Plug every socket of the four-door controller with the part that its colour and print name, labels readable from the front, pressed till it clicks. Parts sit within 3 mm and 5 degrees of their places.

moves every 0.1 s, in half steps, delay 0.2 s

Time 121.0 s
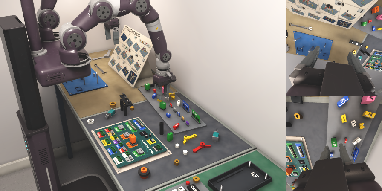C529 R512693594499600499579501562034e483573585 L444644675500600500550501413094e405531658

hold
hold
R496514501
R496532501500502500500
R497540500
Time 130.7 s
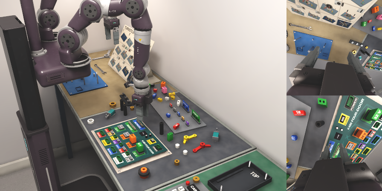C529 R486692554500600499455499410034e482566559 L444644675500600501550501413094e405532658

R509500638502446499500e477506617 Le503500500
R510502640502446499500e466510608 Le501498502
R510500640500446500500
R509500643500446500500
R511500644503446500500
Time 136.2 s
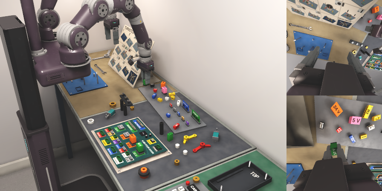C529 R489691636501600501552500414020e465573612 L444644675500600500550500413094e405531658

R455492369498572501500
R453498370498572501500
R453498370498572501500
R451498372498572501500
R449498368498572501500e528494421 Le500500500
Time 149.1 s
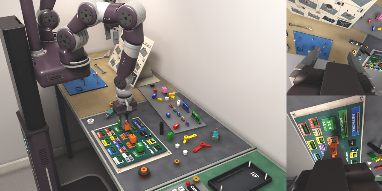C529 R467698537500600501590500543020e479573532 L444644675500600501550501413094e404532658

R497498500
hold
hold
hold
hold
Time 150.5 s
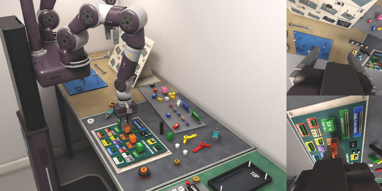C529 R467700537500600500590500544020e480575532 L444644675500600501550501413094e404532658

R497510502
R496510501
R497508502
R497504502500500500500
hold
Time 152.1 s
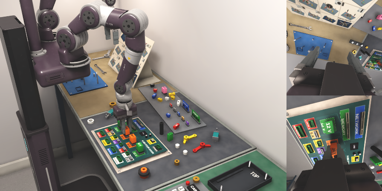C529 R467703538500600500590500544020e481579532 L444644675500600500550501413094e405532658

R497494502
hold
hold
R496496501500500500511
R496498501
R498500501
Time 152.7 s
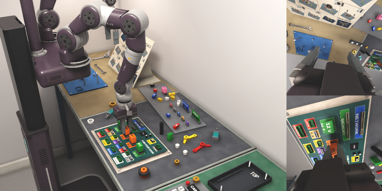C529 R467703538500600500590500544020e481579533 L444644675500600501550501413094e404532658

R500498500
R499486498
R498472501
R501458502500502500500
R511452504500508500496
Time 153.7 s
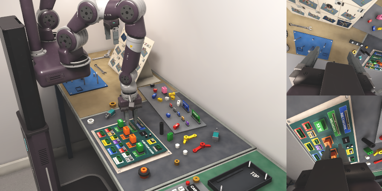C529 R475694540501600500596499527027e480568538 L444644675500600501550501413094e404532658

R628500527500572497500
R625498527500572497500
R616500525502570499500
R590508520502556499500
R561518514502540499500
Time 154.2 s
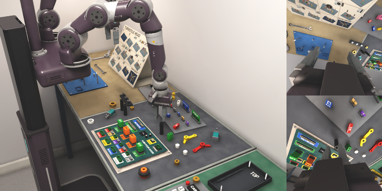C529 R509694546500600500593500462027e487571550 L444644675500600501550501413094e404532658

R530522507500522497500
R508520501
hold
R497502500500500500500
hold
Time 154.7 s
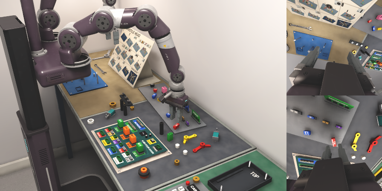C529 R524698549500600500576500435027e491580553 L444644675500600501550501413094e404532658

hold
hold
hold
hold
R498510504
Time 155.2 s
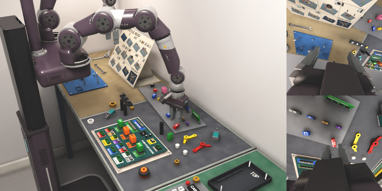C529 R524699549500600500576500435027e491581553 L444644675500600501550501413094e404532658

R500522507500498500500
R499528506
R500528503
R498524501
R497516500
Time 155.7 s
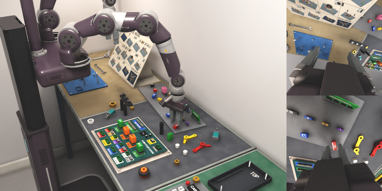C529 R525704550499600500576501436027e492585554 L444644675500600501550501413094e404532658

R496508501
hold
hold
R498498501499500498473
hold
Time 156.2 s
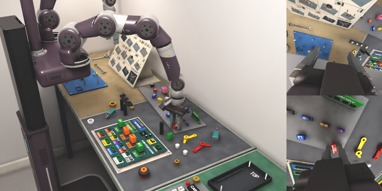C529 R525707550500600500576500436027e493589554 L444644675500600501550501413094e404532658

R497496500
hold
hold
hold
R498484501
R498466501
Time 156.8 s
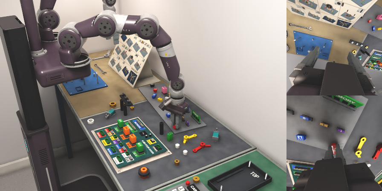C529 R525707550500600500576500436013e493589554 L444644675500600501550501413094e404532658

R493442500500504500500
R483428500500510500500
R458434497501530502500
R430456493501550502500
R400476490501568502500
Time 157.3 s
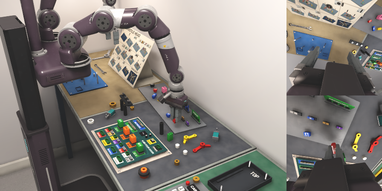C529 R523696550501600500574499433013e491578554 L444644675500600501550501413094e404532658

R377490489500578503500
R364496489498584501500
R363498490498584501500
R360498490500586503500
R363498487501584502500
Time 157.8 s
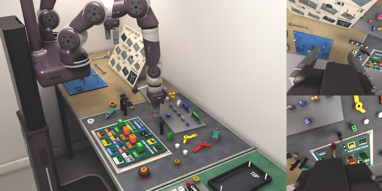C529 R497691548501600500521500402013e483566550 L444644675500600501550501413094e404532658

R362498489500584500500
R363498490498584501500
R369506488498582501500
R377518489498580501500
R405538494498564501500
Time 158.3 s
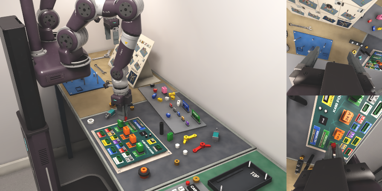C529 R460691545501600500444501417013e476567540 L444644675500600500550501413094e404532658

R434554495498546501500e476594431 Le500498500
R464548499498524501500
R486532501
R498516501500500500500
hold
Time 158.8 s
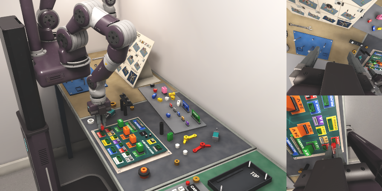C529 R438701544500600500410500456013e469587521 L444644675500600501550501413094e405532658

R498498501
hold
hold
hold
hold
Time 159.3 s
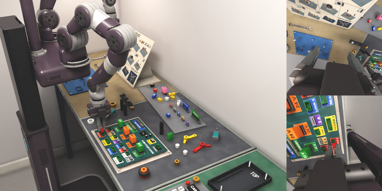C529 R438703544500600500410500456013e469590520 L444644675500600501550501413094e405532658

hold
R499500498
R500502497
R500504497
R500504500
R498506501
R498508501
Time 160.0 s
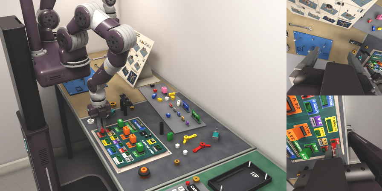C529 R438704543500600500410500456013e469590520 L444644675500600501550501413094e405532658

R498508501
R498506501
hold
hold
hold
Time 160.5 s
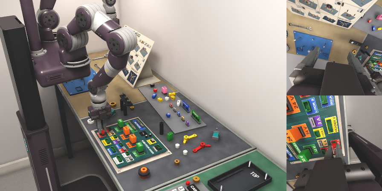C529 R439706543500600500410500456013e470592520 L444644675500600501550501413094e405532658

R497502500
R497508500
R498510501
R498514501
R498516501
R498514501
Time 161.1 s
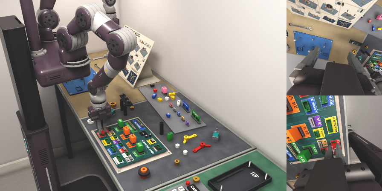C529 R439707543500600500410500456013e469593520 L444644675500600501550501413094e405532658

R498508501
R498502501
R498496501
R498492501
hold
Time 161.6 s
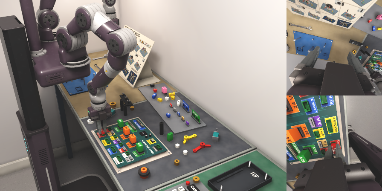C529 R439707543500600500410500456013e469593520 L444644675500600501550501413094e405532658

hold
R498496501500500500511
R498498501
hold
R498498501
R501484502500502500500
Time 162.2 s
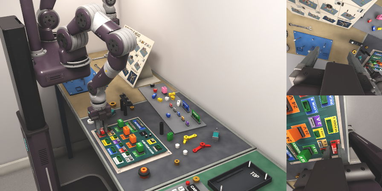C529 R439707543500600500410500456024e469593520 L444644675500600501550501413094e405532658

R509466508500504500503
R531444524500512500500
R556430545499520498500
R582442569499528498500
R596464588500532500500
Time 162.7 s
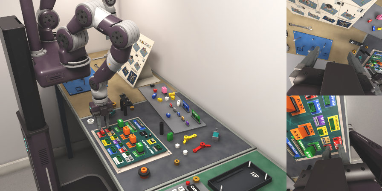C529 R442700545500600500408500460027e474584528 L444644675500600501550501413094e405532658

R599482599503534500500
R595494601503534498500
R592498606503534498500
R587500610503534500500
R584500612503534500500
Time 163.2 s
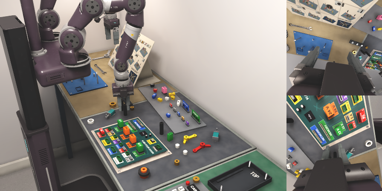C529 R466691568500600499401500488027e480566571 L444644675500600501550501413094e405532658

R579500613502534499500
R576500618502534499500
R571500622502534499500
R561498622502534499500
R555502616502532499500
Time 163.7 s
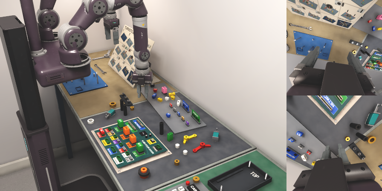C529 R489691598499600499402500520027e476566593 L444644675500600501550501413094e404532658

R541516594502528499500
R528530567502520499500
R514534535502510499500
R504528512503504498500
R500516500
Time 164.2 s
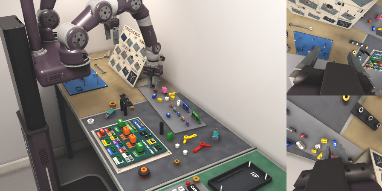C529 R502694625500600499410500545027e475577606 L444644675500600501550501413094e404532658

R499504498
R499500498500500500500
hold
hold
hold
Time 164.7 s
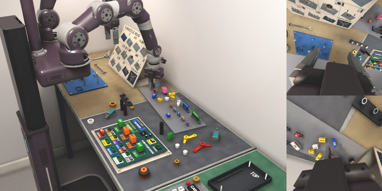C529 R503698626500600500411500546027e476581607 L444644675500600500550501413094e404532658

hold
hold
R499498498
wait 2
R498510497
R498524497
R498530497
R499530498
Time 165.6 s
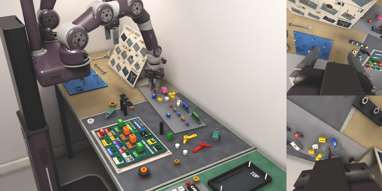C529 R503699626500600500411500546027e476582607 L444644675500600500550501413094e404532658

R499526498
R499518498
R497508500
hold
hold
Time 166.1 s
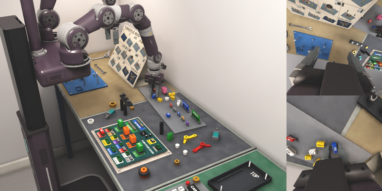C529 R503707626500600500411500546027e477589608 L444644675500600500550501413094e404532658

R499498498500500500473
hold
hold
hold
hold
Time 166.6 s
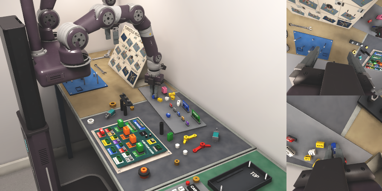C529 R503707626500600500411500546013e477589608 L444644675500600500550501413094e404532658

hold
R494482489500498500500
R488462474500494500500
R475438444500486500500
R464418415500478500500
R454416392498474501500
R447424375498472501500
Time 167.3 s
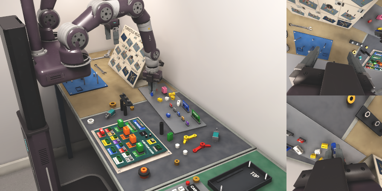C529 R499698618501600501408501539013e476580604 L444644675500600500550500413094e404532658

R445452369498472501500
R443478370498470501500
R443494370497470502500
R443498370498470501500e521492404 Le498500501
R443498370498470501500
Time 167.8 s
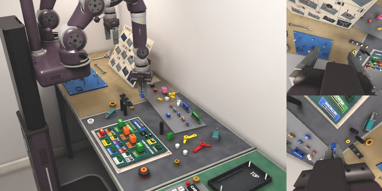C529 R485685585501600500401501514013e475559584 L444644675500600500550500413094e404532658

R443498368497472500500
R442500369497472500500
R441500372497472502500
R443500373497472502500
R441506374496470501500
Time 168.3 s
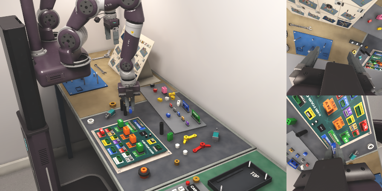C529 R469685547500600501401501484013e475559544 L444644675500600500550501413094e404532658

R442524376497470500500
R448544387498472501500
R457564410497478502500
R470574437496484501500
R484560469497490500500
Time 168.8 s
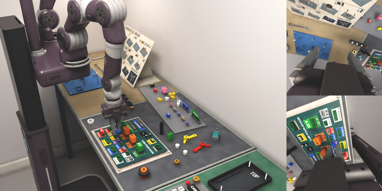C529 R455694516500600501408501460013e460568510 L444644675500600500550501413094e404532658

R493540490
R497518500
hold
hold
hold
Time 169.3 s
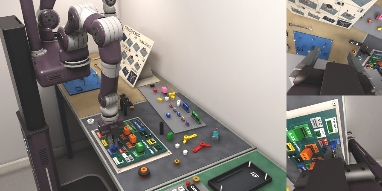C529 R453703512500600500410500456013e459578505 L444644675500600501550501413094e404532658

hold
hold
hold
R498498504
hold
hold
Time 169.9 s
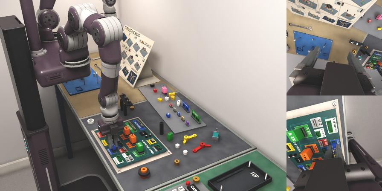C529 R453704512500600500410500456013e459578505 L444644675500600501550501413094e404532658

hold
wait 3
R497502502
R497506502
R497508502
R498508501
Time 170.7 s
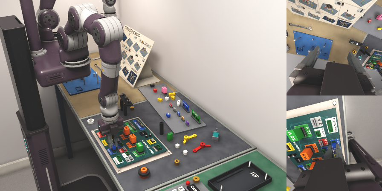C529 R453704512500600500410500456013e459579505 L444644675500600501550501413094e404532658

R498506501
R498508501
hold
hold
hold
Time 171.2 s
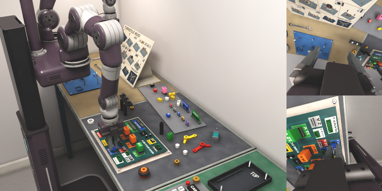C529 R453706512500600500410500456013e459581505 L444644675500600501550501413094e404532658

hold
R498504501
R498510501
R498516501
R498520501
hold
